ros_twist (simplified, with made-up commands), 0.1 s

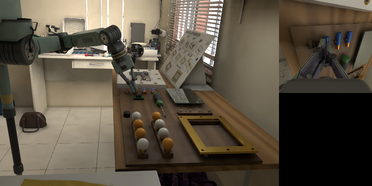R 663 124 39, 43 2 -90, 90 5 43, 0. Base. Camera 612 -876 366, 7 94 -33, 100 -6 5

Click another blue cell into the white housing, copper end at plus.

twist: {linear: {x: 0.004, y: 0.001, z: -0.003}, angular: {x: 0.00, y: 0.00, z: 0.00}}
gripper: {position: 0.023}
cmd_vel: {linear: {x: 0.000, y: 0.000}, angular: {z: 0.00}}
